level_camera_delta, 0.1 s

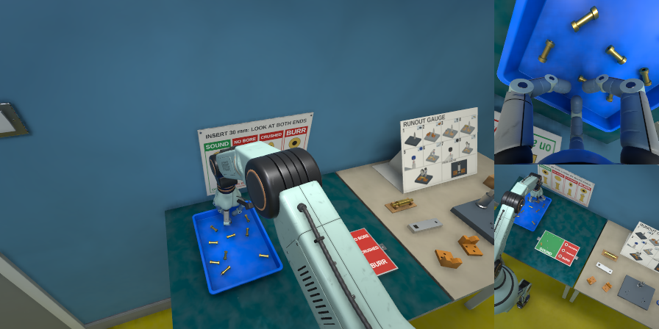R -65 705 570, 2 100 1, -90 2 -44, 19, tips 0 -18 132, 15 9 132, -15 9 133. Base. Camera 732, 0 63 78, 100 0 0

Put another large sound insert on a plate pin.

R504513494500500499501t500500500i500500500m500500500
